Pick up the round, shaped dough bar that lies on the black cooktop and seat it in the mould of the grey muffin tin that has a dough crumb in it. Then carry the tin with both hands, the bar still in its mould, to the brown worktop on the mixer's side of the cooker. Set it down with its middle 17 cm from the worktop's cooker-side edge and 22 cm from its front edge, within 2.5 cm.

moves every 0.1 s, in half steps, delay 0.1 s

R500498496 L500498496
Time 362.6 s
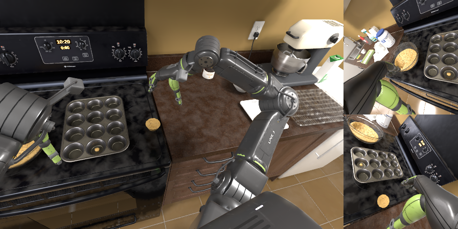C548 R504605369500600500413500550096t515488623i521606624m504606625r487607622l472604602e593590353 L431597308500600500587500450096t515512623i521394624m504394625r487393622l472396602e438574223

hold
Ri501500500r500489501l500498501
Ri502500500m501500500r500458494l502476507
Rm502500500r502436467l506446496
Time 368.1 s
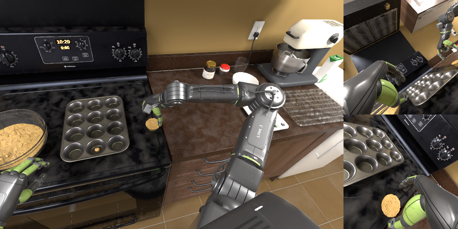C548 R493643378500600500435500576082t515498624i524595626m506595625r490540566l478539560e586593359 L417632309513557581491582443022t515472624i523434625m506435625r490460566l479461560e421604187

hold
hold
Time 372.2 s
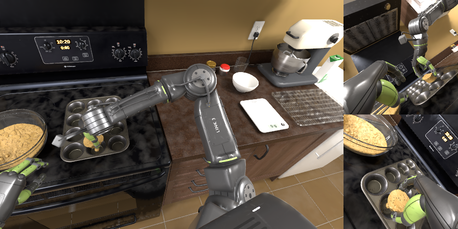C548 R440644345501600500436500577046t515515625i524577625m506577625r490541564l479539558e526578354 L416632309513557581491582444022t515472624i523434625m506435625r490460566l479461560e421603186

hold
hold
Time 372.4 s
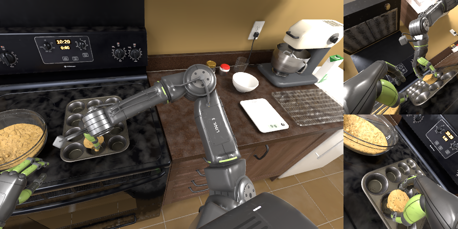C548 R440645345500600500436500577046t515515625i524577625m506577625r490541564l479539558e526578354 L417632309513557581491582444022t515472624i523434625m506435625r490460566l479461560e421604186

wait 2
R504496502
R504498502
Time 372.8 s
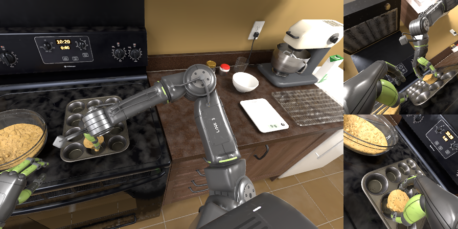C548 R440645345500600500436500577046t515515625i524577625m506577625r490541564l479539559e526578354 L416632309513557581491582444022t515472624i523434625m506435625r490460566l479461560e421604186

hold
hold
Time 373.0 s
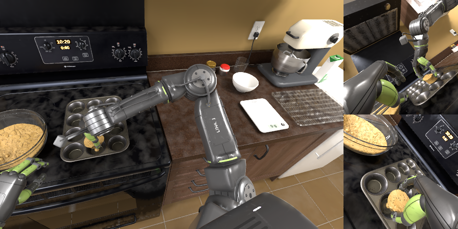C548 R440645345500600500436500577046t515515625i524577625m506577625r490541564l479539559e526578354 L416632309513557581491582444022t515472624i523434625m506435625r490460566l479461560e421604186

hold
R500512498
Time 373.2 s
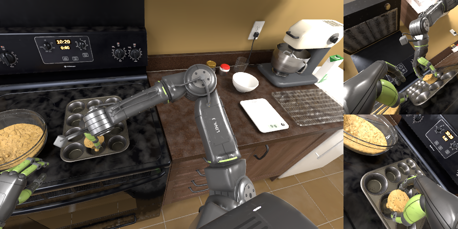C548 R440645345500600500436500577046t515515625i524577625m506577625r490541564l479539559e526578354 L416632309513557581491582444022t515472624i523434625m506435625r490460566l479461560e421604186

R500526498
R502530500
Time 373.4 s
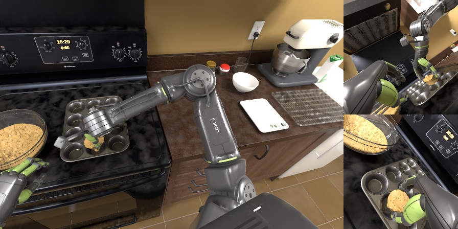C548 R440647345500600500436500577046t515515625i524577625m506577625r490541564l479539559e526579354 L417632309513557581491582444022t515472624i523434625m506435625r490460566l479461560e421604186

R502528500r500500501
R500516498t500499500i500503500m500502500
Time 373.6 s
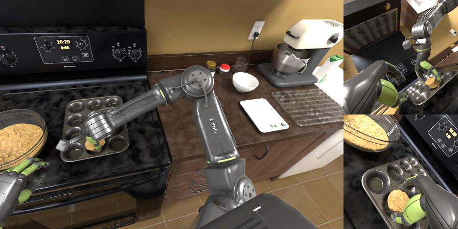C548 R440650345500600500436500577046t515515625i524577625m506577625r490541564l479539559e525580355 L416632309513557581491582444022t515472624i523434625m506435625r490460566l479461560e421604186

Rt500494500i500508500m500507500l500500501
Rt500491500i500511500m500511500r500499501
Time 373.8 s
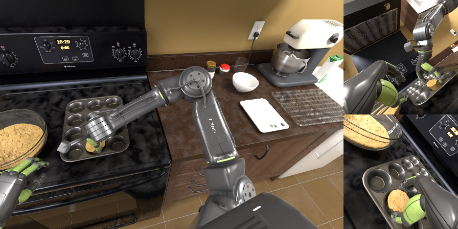C548 R440652345500600500436500577048t515515625i524578625m506578625r490541565l479539559e524581355 L416632309513557581491582443022t515472624i523434625m506435625r490460566l479461560e421604186

Rt500491500
hold
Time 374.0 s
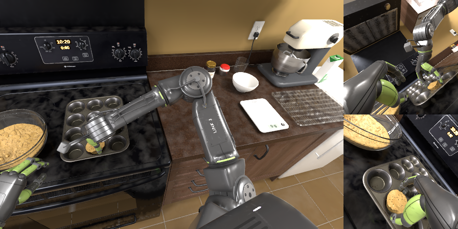C548 R440652345500600500436500577061t515509625i524586625m506585625r490540566l479539559e524581355 L417632309513557581491582444022t515472624i523434625m506435625r490460566l479461560e421604186

Rm500502500
hold
hold
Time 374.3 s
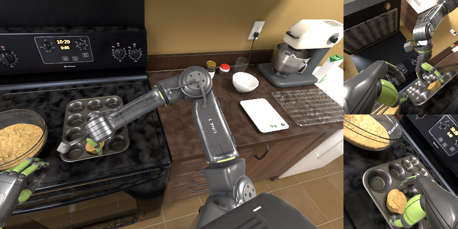C548 R440652345500600500436500577068t515505625i524588625m506588625r490540566l479539560e524581355 L416632309513557581491582444022t515472624i523434625m506435625r490460566l479461560e421604186

R504492500
R504484498
R504480498
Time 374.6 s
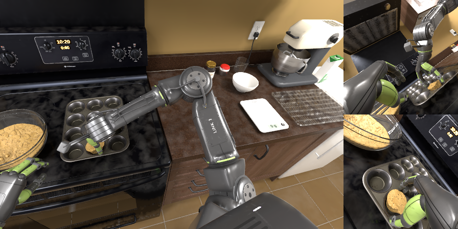C548 R440651345500600500436500577068t515505625i524588625m506588625r490540566l479539560e524581355 L416632309513557581491582444022t515472624i523434625m506435625r490460566l479461560e421604186

R502482498
hold
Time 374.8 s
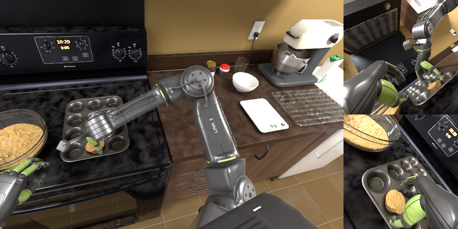C548 R440649345500600500436500577068t515505625i524588625m506588625r490540566l479539560e525580355 L417632309513557581491582444022t515472624i523434625m506435625r490460566l479461560e421604186

hold
hold
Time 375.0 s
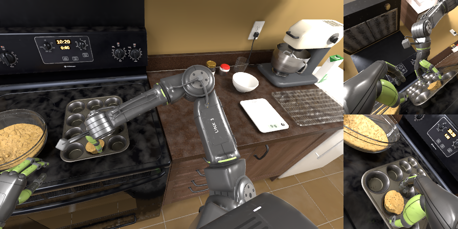C548 R440648345500600500436500577068t515505625i524588625m506588625r490540566l479539560e525579354 L417632309513557581491582444022t515472624i523434625m506435625r490460566l479461560e421604186

hold
R502498500t500505500i500493500m500494500
Rt500511500i500487500m500488500
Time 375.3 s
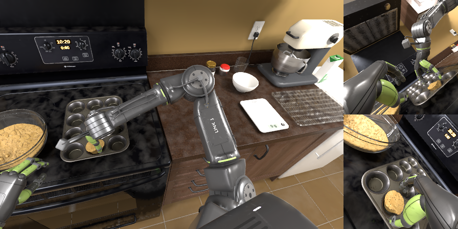C548 R440648345500600500436500577068t515505625i524588625m506588625r490540566l479539560e525579354 L416632309513557581491582444022t515472624i523434625m506435625r490460566l479461560e421604186

R500500502t500511500i500487500m500488500
Rt500510500i500488500m500488500
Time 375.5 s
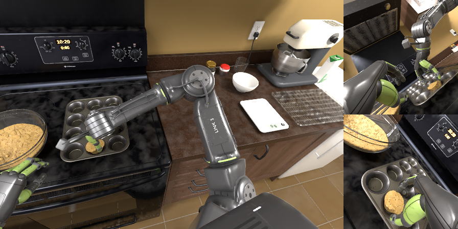C548 R440648345500600500436500577053t515512625i524579625m506580626r490540566l479539560e525579355 L417632309513557581491582444022t515472624i523434625m506435625r490460566l479461560e421604186

R500500502t500509500i500488500m500488500
R500500502t500510500i500495500m500489500
